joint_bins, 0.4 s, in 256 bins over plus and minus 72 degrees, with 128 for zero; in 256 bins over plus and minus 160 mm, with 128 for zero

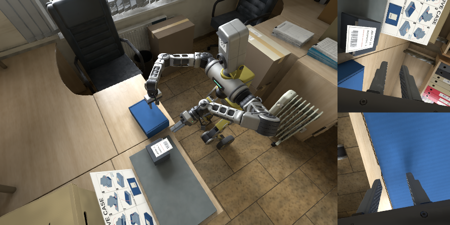R joints 93 31 -80 83 89 -99 -44, 515 -151 852, 5 1 -100, 99 10 5, 46. L joints 141 39 -125 123 54 -61 10, 525 143 996, 90 -2 -44, 44 6 90, 24. Torso joints 233. Base. Camera 717 485 1806, -23 -47 -85, -87 49 -4

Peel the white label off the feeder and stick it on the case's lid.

134 155 135 157 126 130 129 107 103 148 129 124 117 159 91 56 129 128 128 128
